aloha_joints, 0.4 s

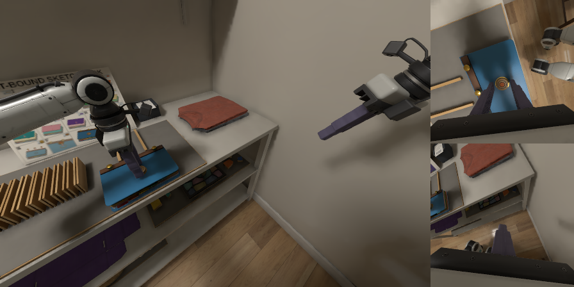R joints 112 79 -89 106 -72 84 -154, 457 -343 186, 31 33 -89, 10 -94 -31, 0. L joints 88 46 -79 99 90 -99 -14, 473 224 69, 0 -1 -100, -92 -39 0, 47. Torso joints 279. Base. Camera 154 -6 437, 75 -5 -66, -7 -100 0
[1.534, 0.800, -1.384, 1.730, 1.577, -1.731, -0.244, 0.37, 1.948, 1.387, -1.561, 1.846, -1.248, 1.474, -2.680, 0.00, 0.279, 0.000, 0.000, 0.000]

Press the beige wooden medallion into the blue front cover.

[1.525, 0.802, -1.388, 1.733, 1.569, -1.721, -0.245, 0.05, 1.948, 1.387, -1.561, 1.847, -1.248, 1.474, -2.680, 0.00, 0.279, 0.000, 0.000, 0.000]
